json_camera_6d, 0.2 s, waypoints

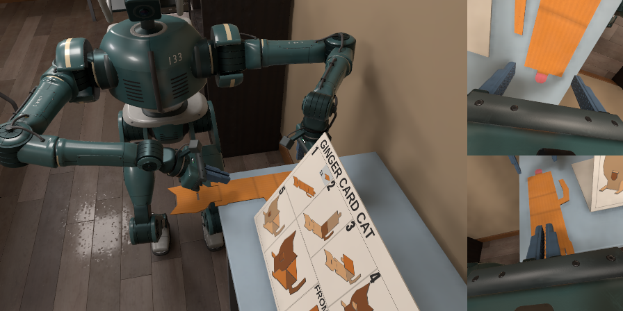R -24 58 1017, 83 28 48, 18 67 -72, 5. L 203 35 1054, 2 73 69, -29 -65 70, 96. Base. Camera 799, -2 -73 -68
{"right": {"position": [-0.024, 0.058, 1.017], "rotation": [0.520, -0.685, -0.511, 0.183, 0.673, -0.717], "gripper": 0.005}, "left": {"position": [0.203, 0.035, 1.054], "rotation": [-0.957, 0.215, -0.197, -0.291, -0.654, 0.699], "gripper": 0.096}, "base": [0.000, 0.000, 0.000]}

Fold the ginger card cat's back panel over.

{"right": {"position": [-0.025, 0.059, 1.017], "rotation": [0.520, -0.685, -0.511, 0.183, 0.673, -0.716], "gripper": 0.007}, "left": {"position": [0.209, 0.026, 1.048], "rotation": [-0.827, 0.402, -0.394, -0.562, -0.561, 0.608], "gripper": 0.096}, "base": [0.000, 0.000, 0.000]}
